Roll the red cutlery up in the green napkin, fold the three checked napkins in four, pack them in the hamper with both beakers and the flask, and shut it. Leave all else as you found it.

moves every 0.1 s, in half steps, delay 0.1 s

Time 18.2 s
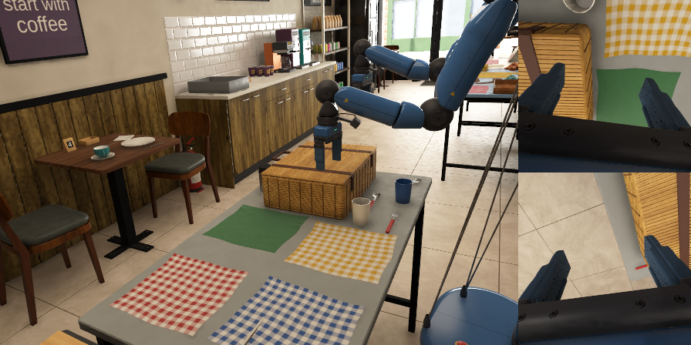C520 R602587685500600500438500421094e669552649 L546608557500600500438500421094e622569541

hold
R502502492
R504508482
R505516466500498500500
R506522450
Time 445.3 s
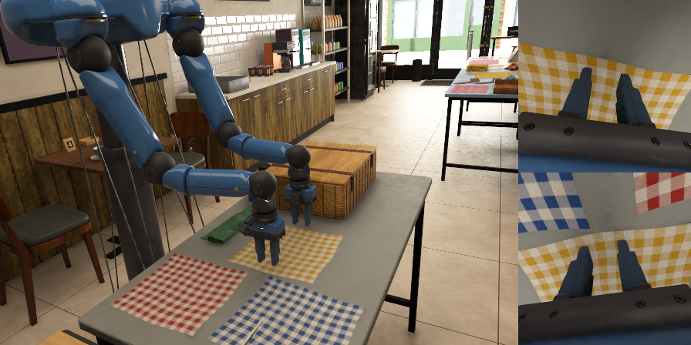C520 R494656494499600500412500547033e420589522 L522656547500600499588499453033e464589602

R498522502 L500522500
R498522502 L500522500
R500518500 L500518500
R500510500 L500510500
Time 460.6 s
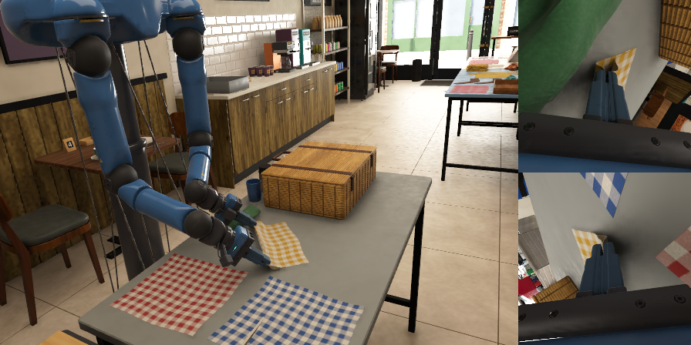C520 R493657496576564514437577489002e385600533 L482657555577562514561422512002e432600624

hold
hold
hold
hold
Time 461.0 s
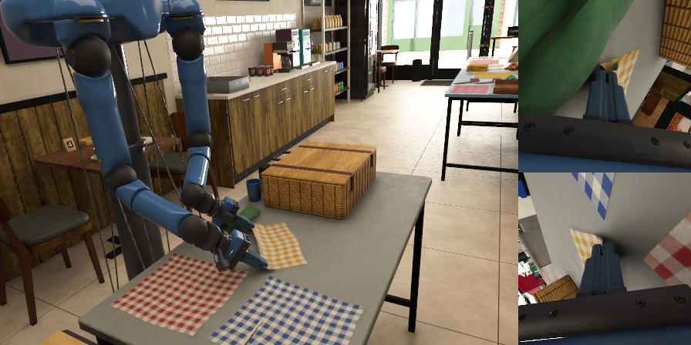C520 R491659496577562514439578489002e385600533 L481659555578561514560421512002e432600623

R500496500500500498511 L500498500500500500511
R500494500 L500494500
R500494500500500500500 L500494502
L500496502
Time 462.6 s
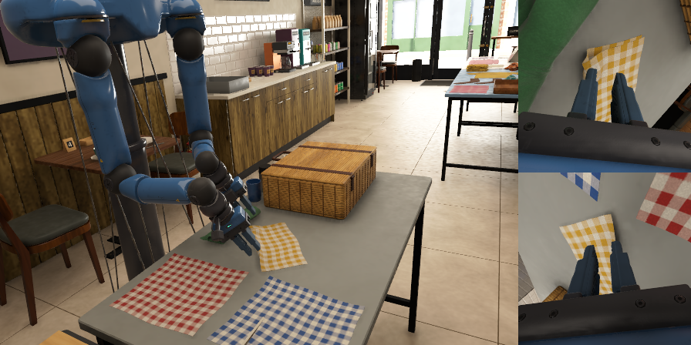C520 R484646498551586508414551501019e385600534 L480646553551586501586449500021e432600631

R488478518508524520500 L524476495500526520500
R490482518508524518500 L526480495500528518500
R492484521511526517500 L528484494503530517500
R493488521509528514504 L531488490503530515503
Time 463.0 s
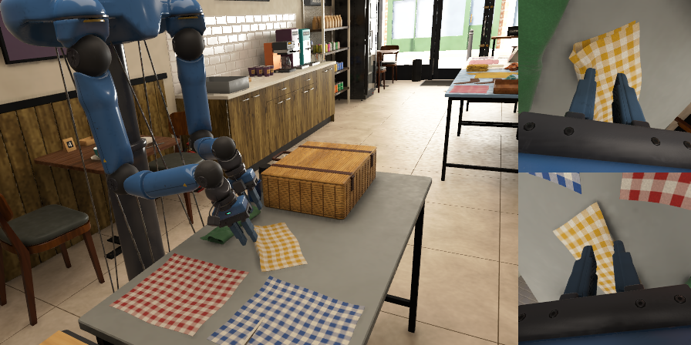C520 R482641502538592506409536520024e388600533 L486641553535593493591464481024e433600629

R494492519508530510500 L535492491501530513500
R493494521509530508500 L535494489501532513500
R493496521509530508500 L535496489502532511500
R495496522509530508503 L535496489502532511503
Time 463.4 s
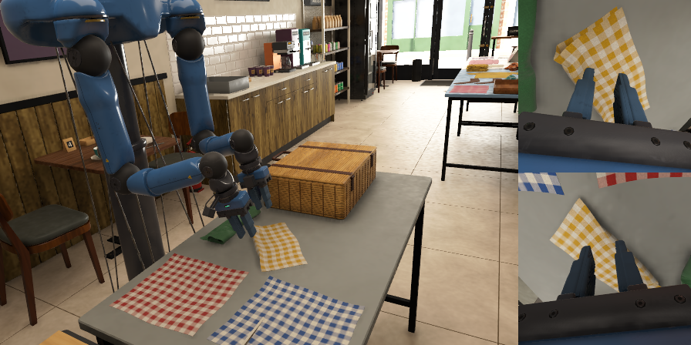C520 R480639507531595504414526543028e389600533 L493639550522597487588474459027e437600623

R496496520509530508500 L535496489502532511500
R498496520509530508500 L535496489502532511500
R498498520509530508500 L535496489502532509500
R497498522507532506500 L535496489504532509503
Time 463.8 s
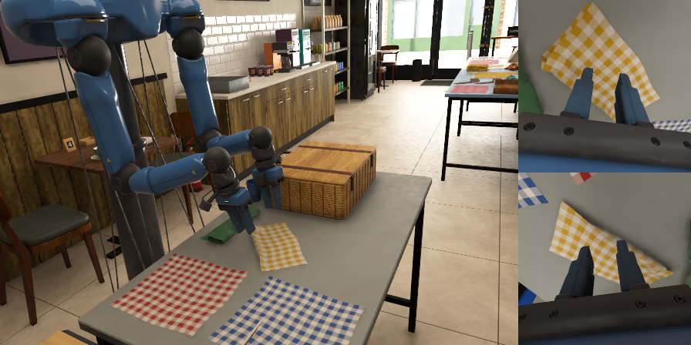C520 R479639511526597504425518564031e390599534 L501639548510598484577482438030e444598617

R499500522507532506500 L530498486504532509500
R501504523507530508503 L526502483504532509500
R503506523507530508500 L523506478504532509500
R505508524507532506500 L518508473504532509500
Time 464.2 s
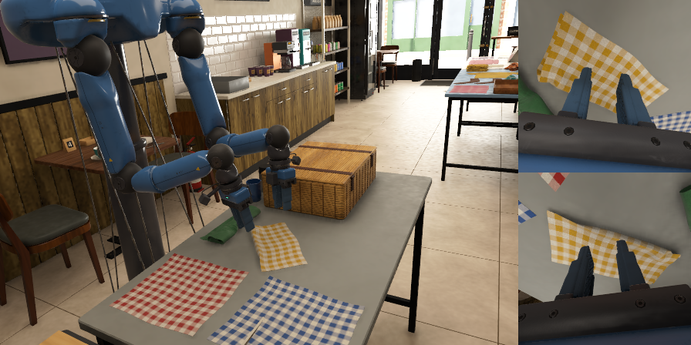C520 R479639516522598503442511581031e391599534 L508639545499599486560489421033e453595609

R510512522507532506500 L514510470505532507500
R511514525507532506500 L509512467505532507500
R511514525505530505500 L507512467505532505500
R512514523505528505500 L507514467505532505500
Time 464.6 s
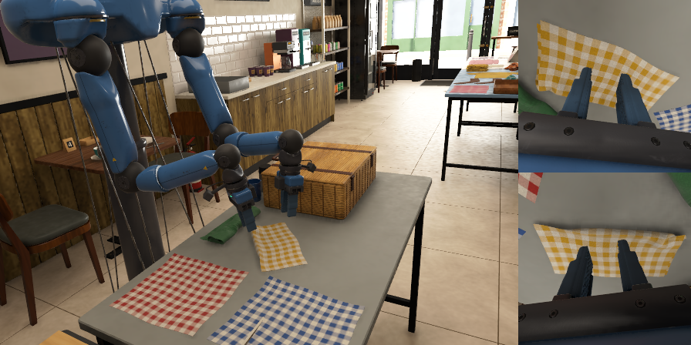C520 R481641522518598503463504593034e393599534 L511641538490599491539496408033e462589601

R508512518503524505500 L504512472503526505500
R505508513503518503500 L502508480502518502500
R503504507502510500500 L502504490
R502500502 L501498496500502500500
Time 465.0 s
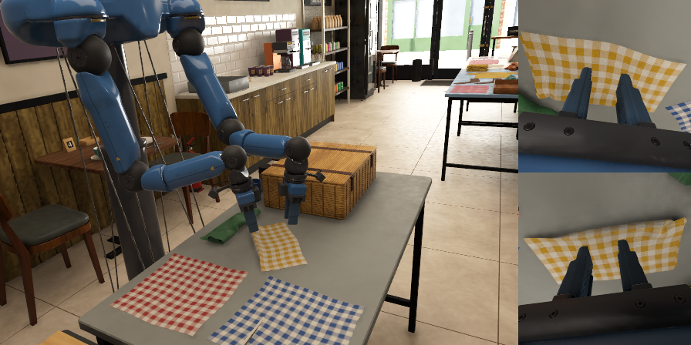C520 R483644526515599503481500598034e396599535 L512644532485599497520500402033e467584593

hold
hold
R506508501 L500510502
R510518502 L498520500500500502503
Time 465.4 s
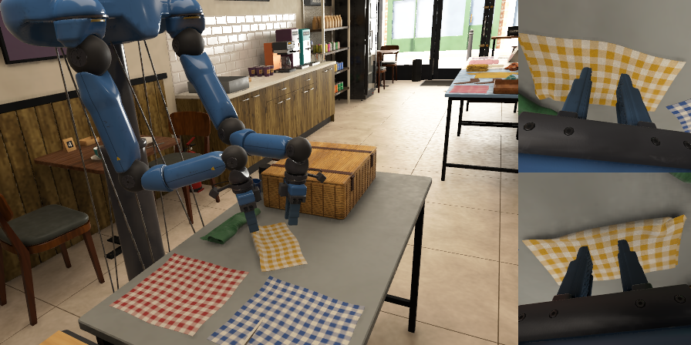C520 R483644526515599503482500598034e396599535 L512644532485599497519500402033e467583592

R514526501500500498500 L496528499
R518530502501500496500 L496532499500500502500
R518532502 L496536499500500502500
R518532502501500496500 L498534500500500502500
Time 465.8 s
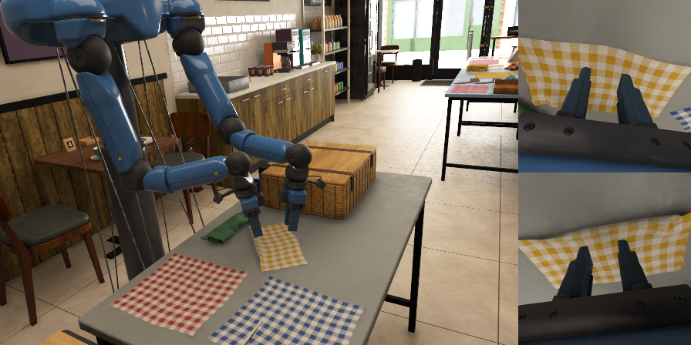C520 R486650526517599503482500598034e398598535 L512650531484599497518500402036e468583592

R514530503 L498530500500500502500
R510528502 L498526500
R504524501 L498522500
R500520500 L498518500
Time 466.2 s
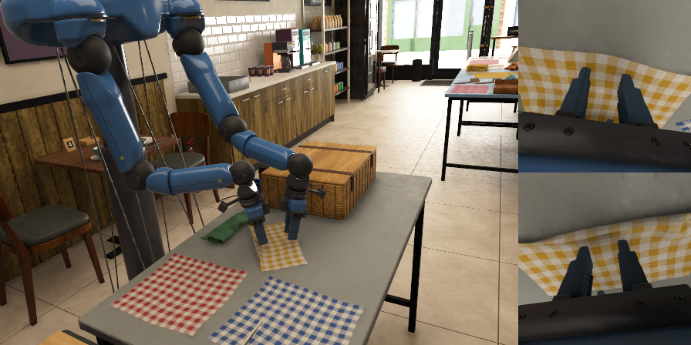C520 R490657527518598503482500598034e400598535 L511657531482598497518500402036e469582591

R500518500 L500516500
R500514500 L500512500
R500508500 L500508500
hold
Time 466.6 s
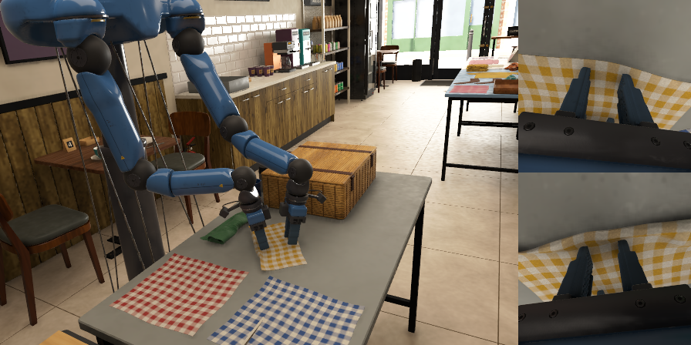C520 R490661527518598503482500598034e400598534 L511661531482598497518500402036e470581590

L500502502500500500497
L500502500500500502496
L500502500500500502490
L500502500500500500509
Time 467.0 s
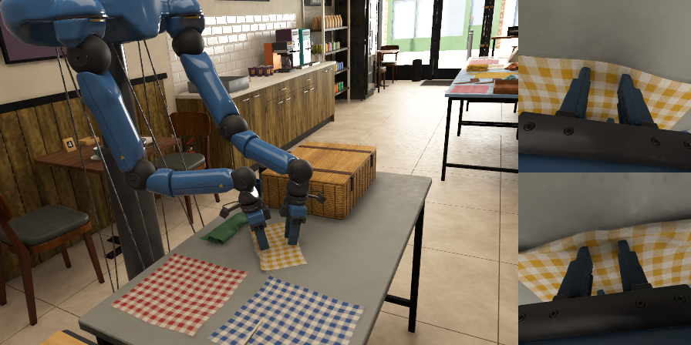C520 R490661527518598503482500598034e400598534 L511661531482598496518500402036e470580590

hold
hold
hold
R498504502500500500496 L500502502500500500504
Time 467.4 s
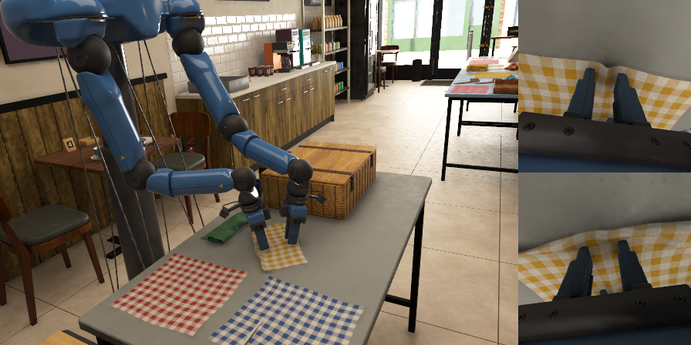C520 R490661527518598503482500598034e400598534 L511661531482598496518500402026e470581590

R498504502500500500490 L499502504500500500490
R497504503
R497504503500500500490 L499502504500500500490
R497504503 L499502504
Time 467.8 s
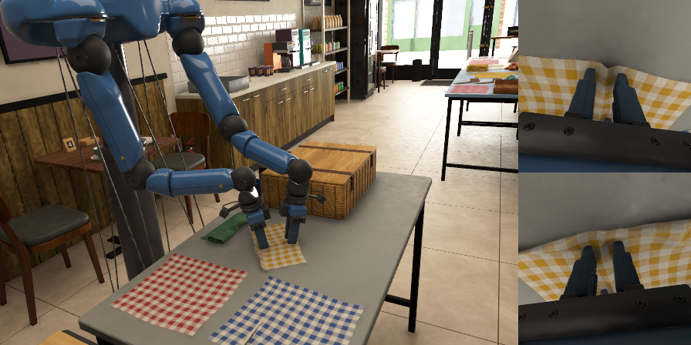C520 R490661527519598503482500598024e400598535 L511661531482598496518500402025e470581590

R497504503500500500493 L499502504500500502492
L499502504
R497504503500500502494 L499502504500500500494
R497504505500500502494 L499502504500500500494
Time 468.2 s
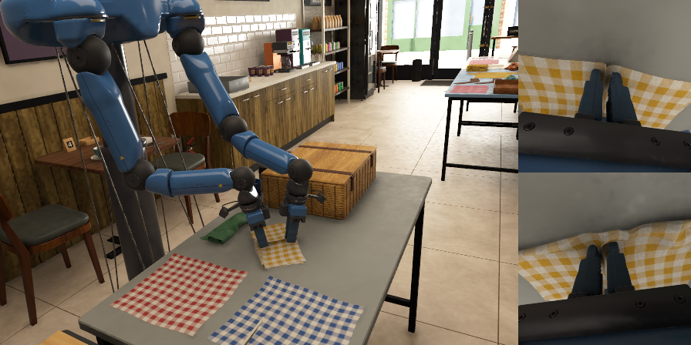C520 R490661528519598503482500598012e399598535 L511661532482598496518500402012e469581591

R499504506500500500495 L499502506500500500495
hold
hold
R498504502
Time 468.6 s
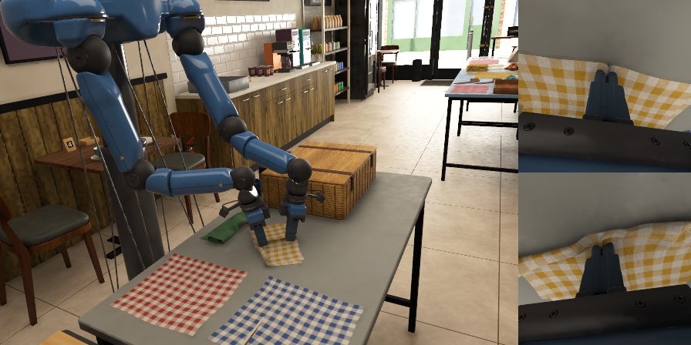C520 R490661528519598503482501598002e399598535 L511661533482598496518499402002e469582592

hold
hold
hold
hold
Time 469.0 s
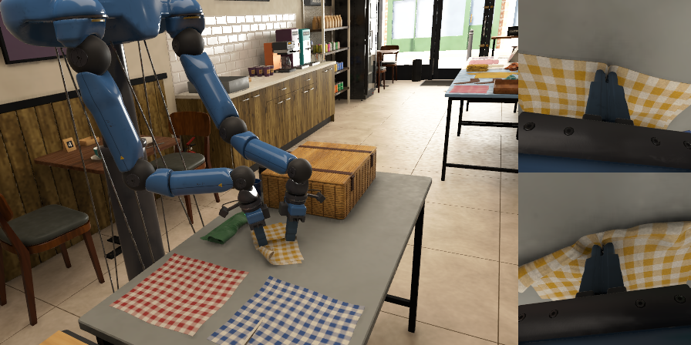C520 R490661528519598503482501598002e399598535 L511661533482598496518499402002e469582592

hold
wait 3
R498498502 L500496500
R498494502 L500492500
R497494497 L497492497
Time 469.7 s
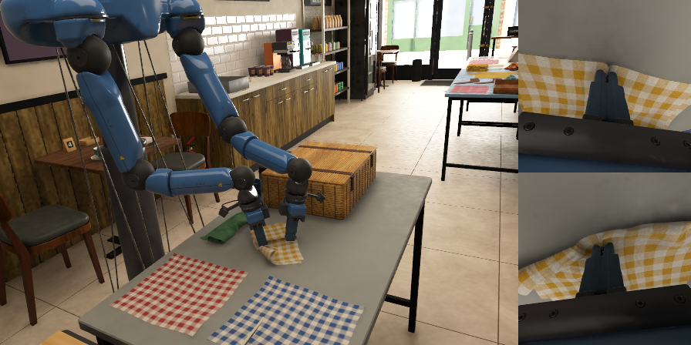C520 R489660529519598503482500598002e399598535 L511660533482598496518500402002e469583592

R491496492 L491496492
R488498491 L488498489
R488498491 L488498489
R490500492 L488500491
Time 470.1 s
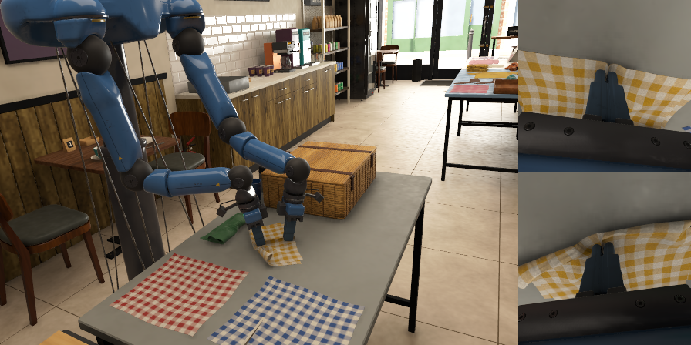C520 R488660527519598503482500598002e397598535 L509660532482598496518500402002e468583592

R491502494 L489502494
R495506497 L495504497
R498508500 L498506500
R500506500 L500506500
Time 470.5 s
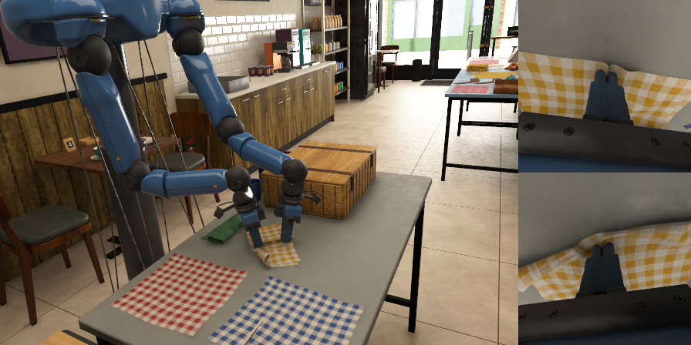C520 R486661526519598503482500598002e396599535 L507660530482598496518500402002e467583591

R500502500500500500533 L500504500500500500528
hold
hold
hold
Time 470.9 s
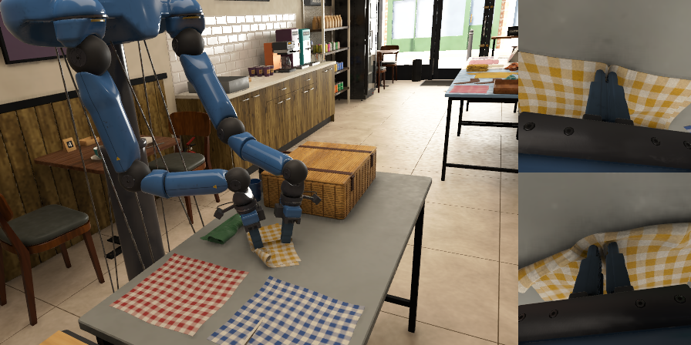C520 R486661526519598503482500598018e396599535 L507661530482598496518500402002e467583591

hold
hold
hold
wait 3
R500494500 L503492503
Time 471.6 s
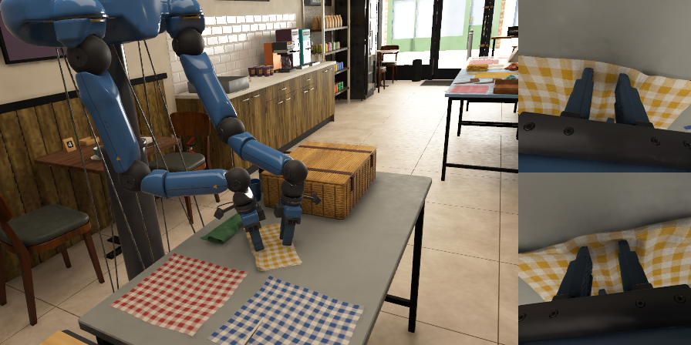C520 R486661526519598503482500598035e396599535 L507661530482598496518499402030e467583591

R500484500 L505482503
R502476500 L510476502
R500474502 L510474502
R500476502 L508476502
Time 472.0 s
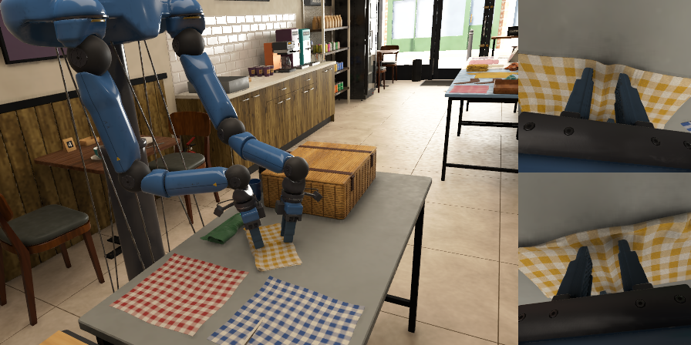C520 R486657526519598503482500598035e396599535 L509657531482598496518500402030e467583592

R500480500 L506480501
R500488500 L504488501
hold
R500500500
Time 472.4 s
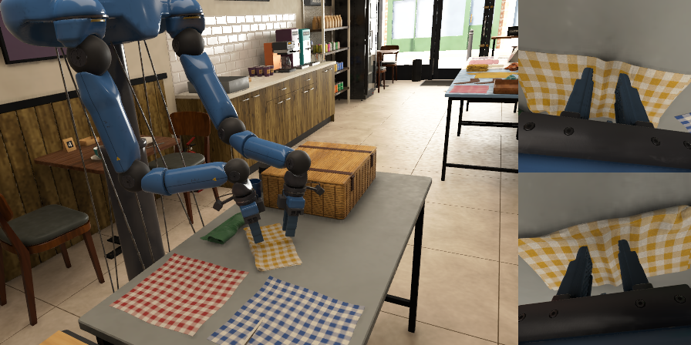C520 R486654526519598503482500598035e396599535 L510654531482598496518500402030e468583592

L500500500
R500502500
R502510500
R502518500
R504522501
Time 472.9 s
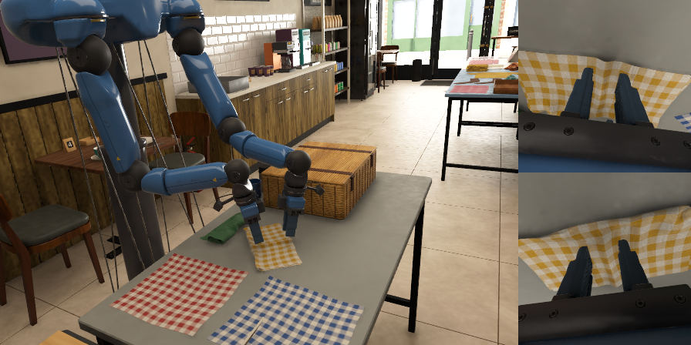C520 R486655526519598503482500598035e396599535 L510654531482598496518500402030e468583592

R504524501
R504522501
R502518500
R500510502
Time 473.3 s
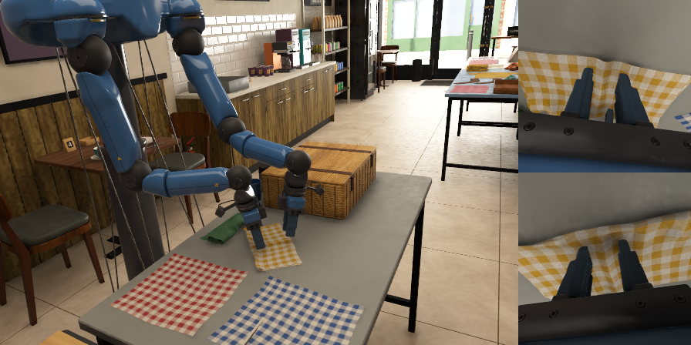C520 R487660526519598503482500598035e397598535 L510654531482598496518500402030e468583592

hold
hold
hold
R500504500502500502490
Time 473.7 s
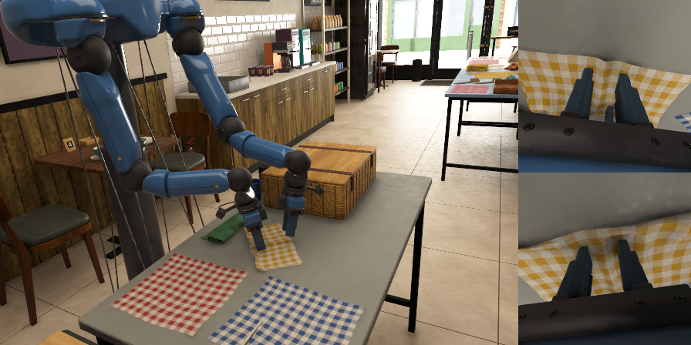C520 R487661526519598503482500598035e397598535 L510654531482598496518500402030e468583592

hold
R498504500500500500500
hold
hold
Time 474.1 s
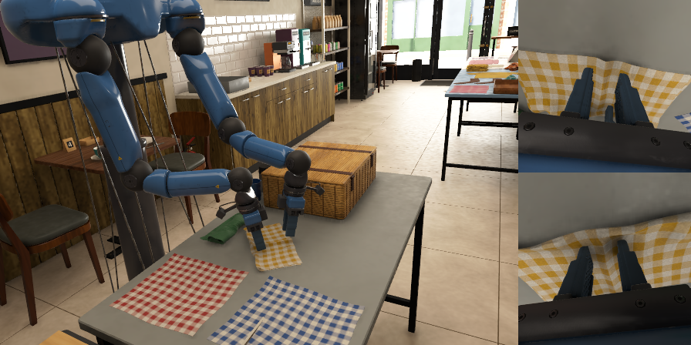C520 R487661526518598503482500598026e398598535 L510654531482598496518500402030e468583592

R500504500500500500497
hold
hold
R498504500500500500490
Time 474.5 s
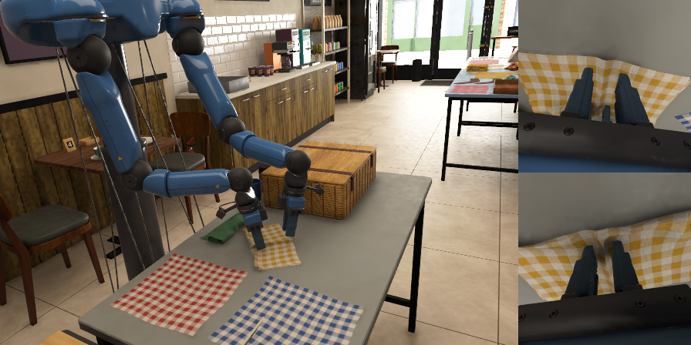C520 R487661526519598503482500598022e398598535 L510654531482598496518500402030e468583592

hold
R498504500500500500497
hold
R498504500500500500495
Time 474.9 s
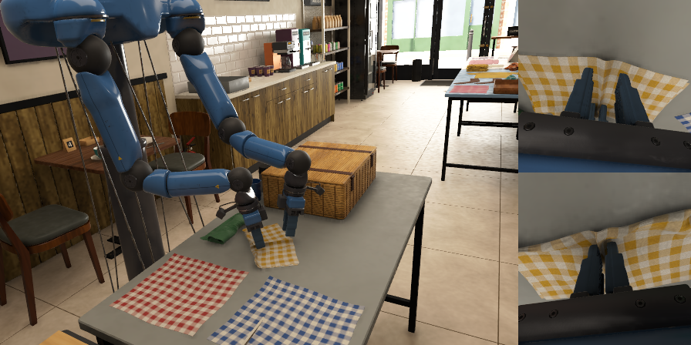C520 R487661526519598503482500598010e397598535 L510654531482598496518500402030e468583592

R498504500500500500495
hold
hold
hold
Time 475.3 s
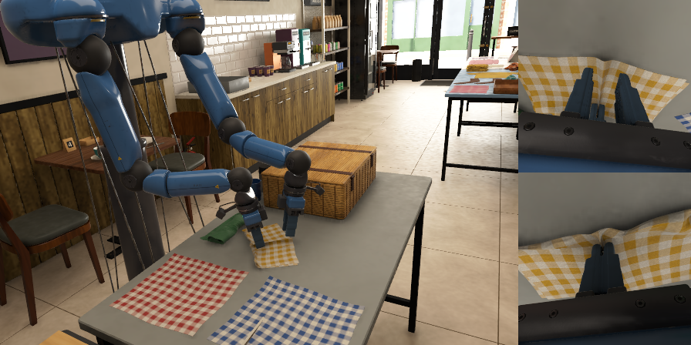C520 R487661526519598503482500598002e397598535 L510654531482598496518500402030e468583592

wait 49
R500494500
R500486500
R502480500
R502478502
R502478502
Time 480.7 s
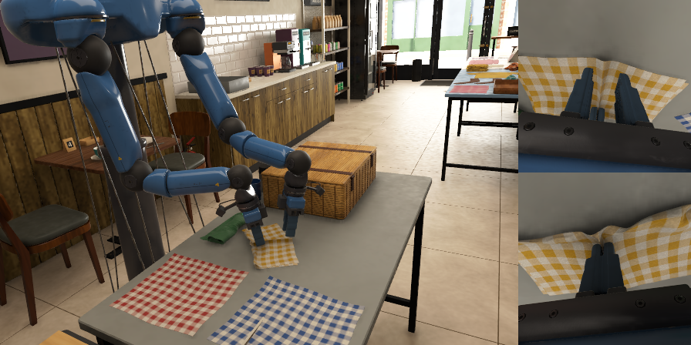C520 R488658526519598503482500598002e397598535 L510654531482598496518500402030e468583592

R502478500
R502480500
R502482500
R502490500
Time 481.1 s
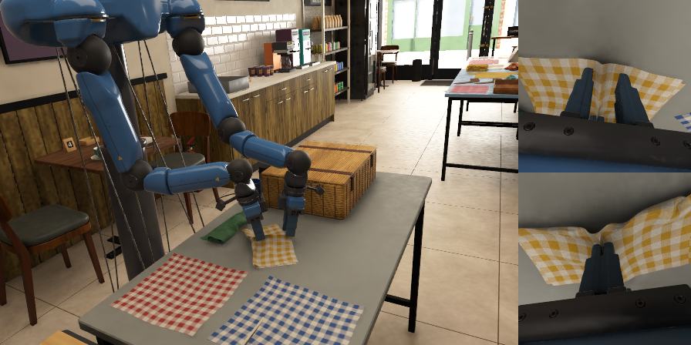C520 R488654526519598503482500598002e398598535 L510654531482598496518500402030e468583592

hold
R500498500
hold
L500498500500500500507
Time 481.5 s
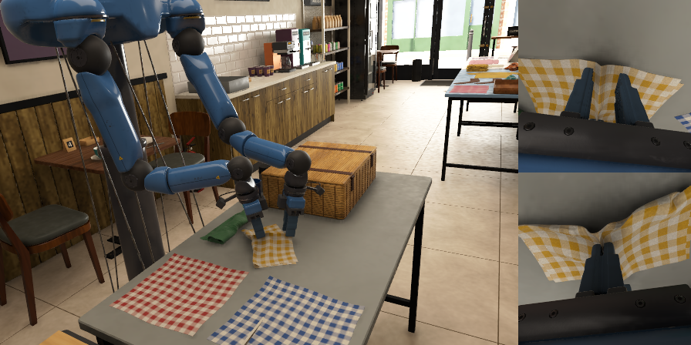C520 R488652526519598503482500598002e398598535 L510654531482598496518500402030e468583592

R502492500 L502496500
R504484501 L503494503500500500516
R504480501 L503494503
R504480501 L503494503500500500522
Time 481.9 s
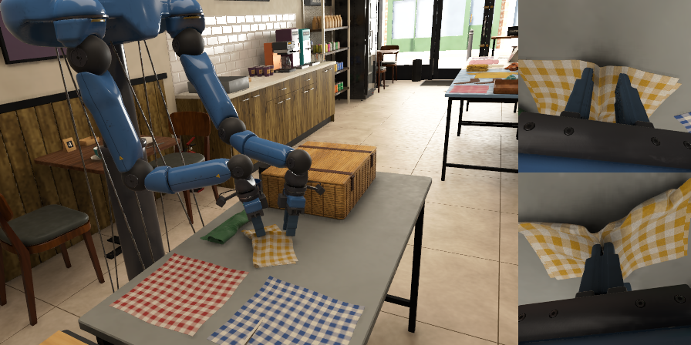C520 R489650526519598503482500598002e399598535 L510653531482598496518500402030e468583592

R506482501 L505492503
R504484501
L502498500
R500498500
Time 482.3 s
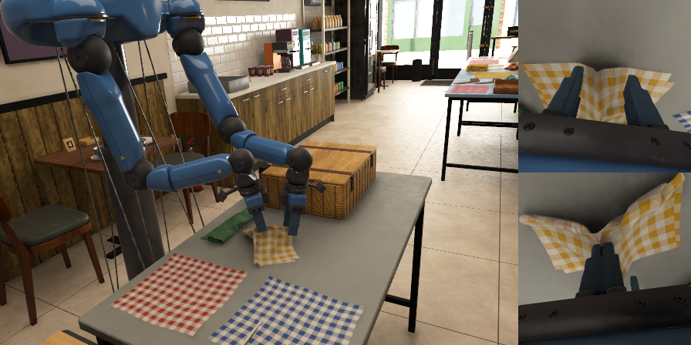C520 R490646527519598503482500598002e400598534 L511652532482598496518500402052e468583592

hold
hold
L491506502498500508505
L483512503497500516509
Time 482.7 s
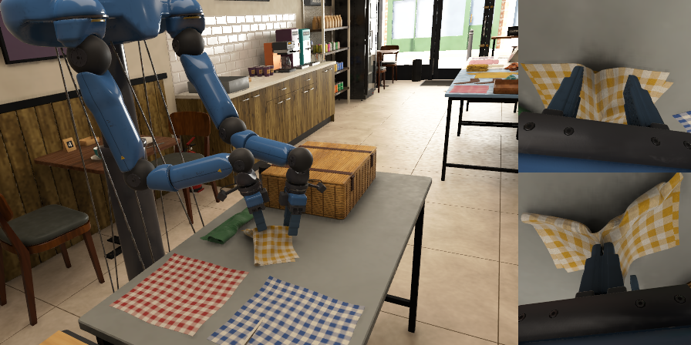C520 R490646527519598503482500598002e400598534 L511652532481598496518500402052e468583592

L483516503496500518500
L483518503496500518510
L489520502498500512500
L496518501499500506500
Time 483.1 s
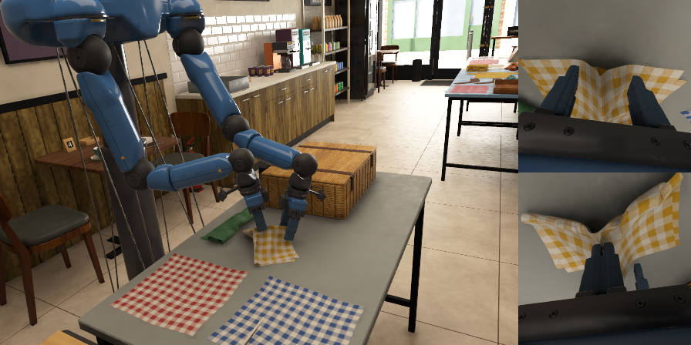C520 R490646527519598503482500598002e400598534 L507656532468595494518499402062e472580591

L498518502
L498516500
hold
hold
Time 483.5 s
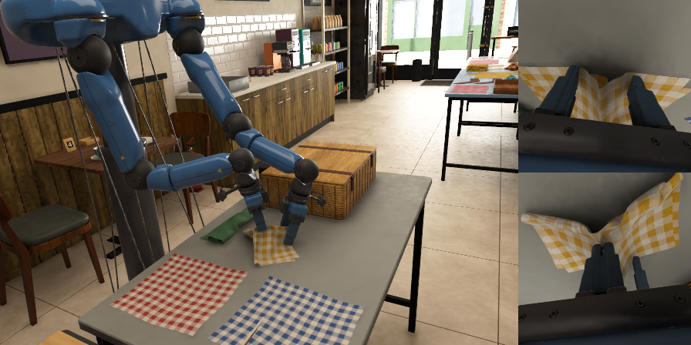C520 R490646527519598503482500598002e400598534 L507660532467594494518500402062e473579590

L500500500
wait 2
L500498500500500500490
L500498500500500500490
L500498500500500500490
hold
L500500500500500500494
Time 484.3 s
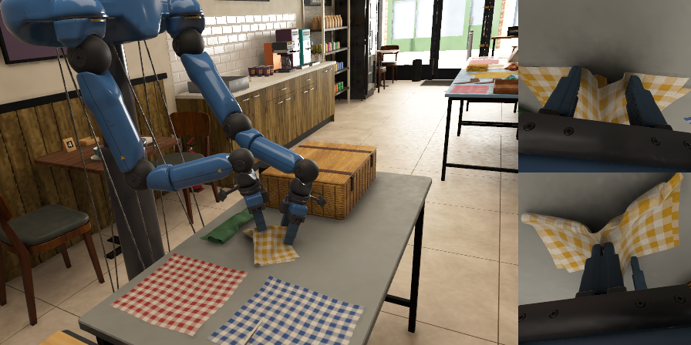C520 R490646527519598503482500598002e400598534 L507659532467594494518500402052e473579590

hold
L500500500500500500493
L500500502500500500504
hold
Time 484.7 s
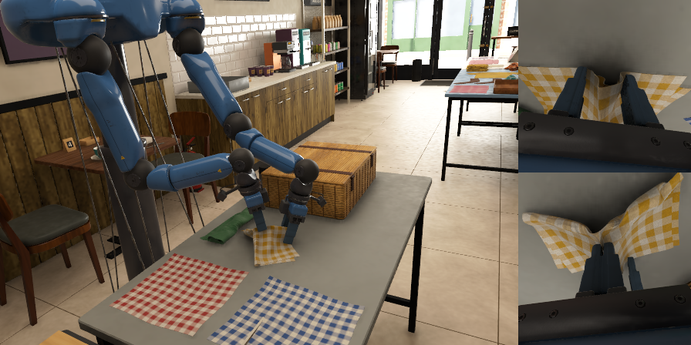C520 R490646527519598503482500598002e400598534 L507660532467594493518500402045e473579590

hold
L500498500500500500490
L500496500500500500490
L500496500500500500490
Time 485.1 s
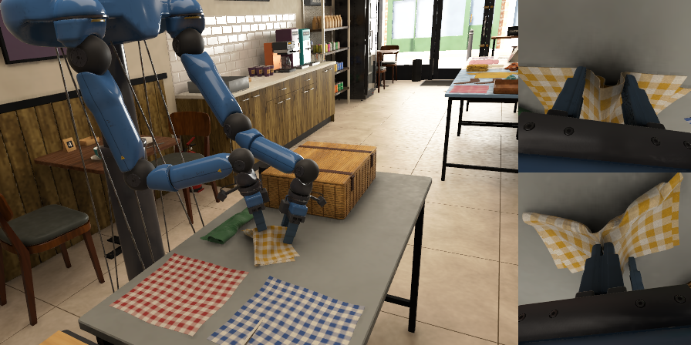C520 R490646527519598503482500598002e400598534 L507659532467594494518500402046e473579590

L498496500
L498496500500500500468
L500498500
hold
hold
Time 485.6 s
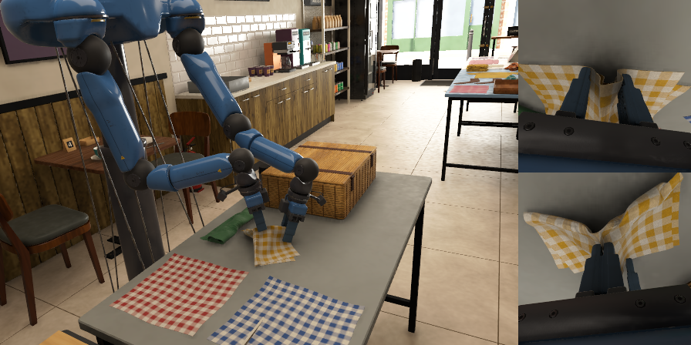C520 R490646527519598503482500598002e400598534 L507659532467594494518500402036e473579590

hold
L500500500500500500490
L500500500500500500493
L500498500500500500493
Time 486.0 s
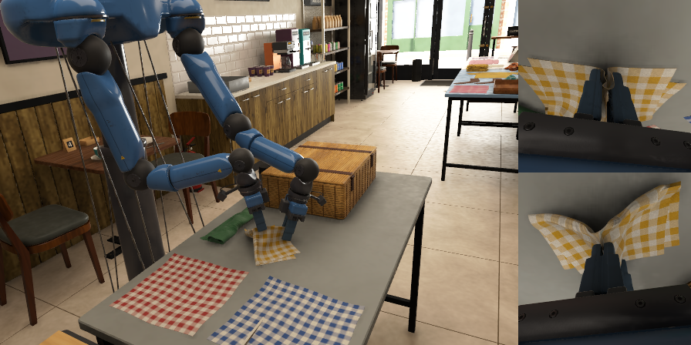C520 R490646527519598503482500598002e400598534 L507659532467594494518500402013e473579590

L500498500500500500495
L500500500500500500495
L500500500500500500495
hold
hold
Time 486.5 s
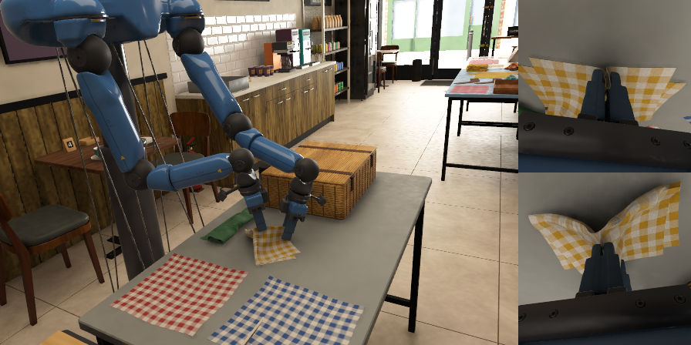C520 R490646527519598503482500598002e400598534 L507659532467594494518500402008e473579590

R500494500 L500492500501500496500
R500490500 L500482498501500494500
R500486502 L502478498502500492500
R500484502 L502476498502500492500
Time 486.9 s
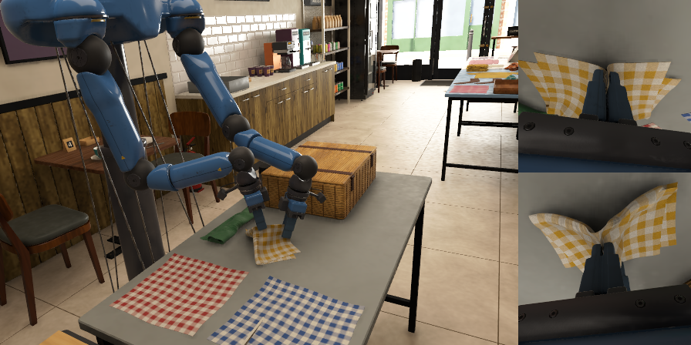C520 R490645527519598503482500598002e400598534 L508656532471596494518500402007e471581591

R500484500 L502476498502500492500
R500484500 L502476498502500490500
R500488500 L502478500502500492500
R500490500 L502482498501500494500
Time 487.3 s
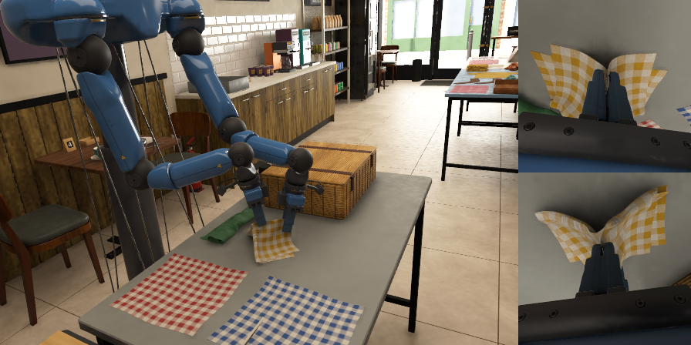C520 R490642527519598503482500598002e401598534 L508651532477597495518500402007e468583592

L500490500
hold
hold
hold
R500488500496498499500 L500486500496498499500
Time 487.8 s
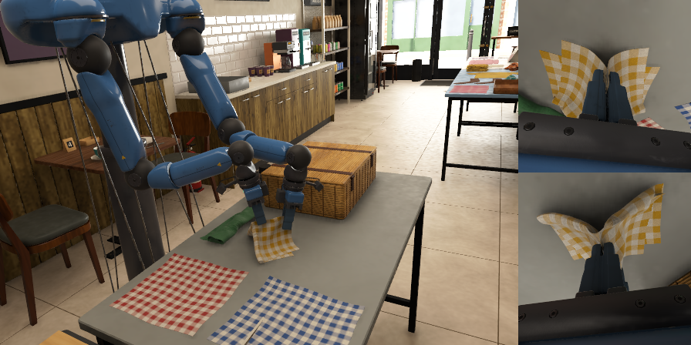C520 R490641527519598503482500598002e401598534 L508649532478598496518500402007e467584593

R500474500494496499500 L500474500493496496500
R500464500490494498500 L500466502491494496500
R500458500488492498500 L500460502490492498500
R504458499489488496500 L503458503488488498500
